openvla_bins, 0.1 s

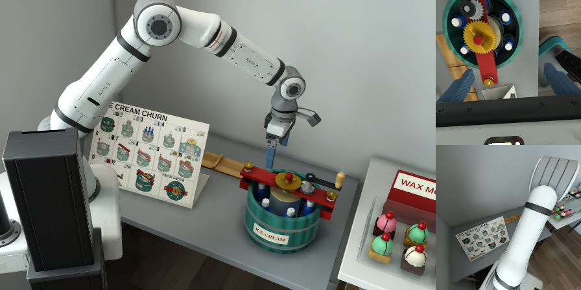R 168 21 1272, -6 80 59, -44 51 -74, 110. Base. Camera 1852, 6 -80 -59

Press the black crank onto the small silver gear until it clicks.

done
